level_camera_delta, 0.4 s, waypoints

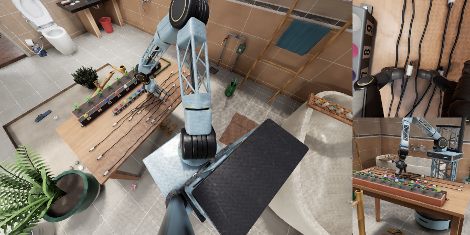R -187 811 698, 18 97 15, 87 -9 -49, 30, tips 0 -28 158, 30 125 156, 0 26 160, -30 124 158. Base. Camera 830, 0 87 49, 100 0 0

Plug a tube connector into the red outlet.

R506503496500500500492t500504498i500498502m500492497r500499500 B500500500
